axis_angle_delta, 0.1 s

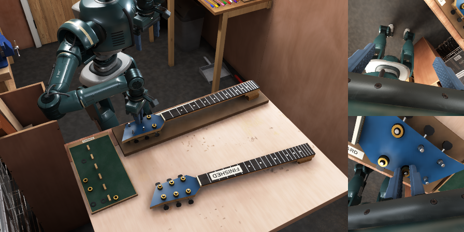R 391 -272 1034, 0 1 -100, 23 -97 -1, 15. L 284 -52 1245, 0 0 -100, 0 -100 0, 110. Base. Camera 1033 -986 2036, -38 58 -72, 83 56 0

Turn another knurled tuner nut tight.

right position: -0.1 0.1 0.0; rotation: 0.01 0.00 -1.00 30.8; gripper: 1.0
base: 0.0 0.0 0.0
